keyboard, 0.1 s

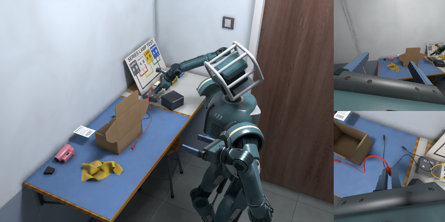R -73 1247 1985, -61 79 9, -7 -17 98, 11. L 98 910 1071, -82 7 57, 56 25 79, 110. Base. Camera 1460, 0 58 82, 100 0 0

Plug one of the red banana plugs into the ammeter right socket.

R> r2 w24 e2 j2 x11
